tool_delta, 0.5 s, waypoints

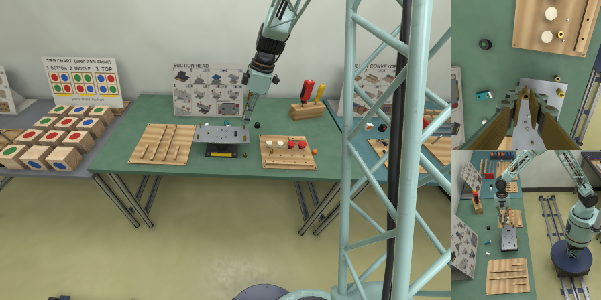R 95 526 710, -17 99 1, -5 0 -100, 15. Camera 674, 0 72 69, 100 0 0

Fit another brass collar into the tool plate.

R502500512500500500496
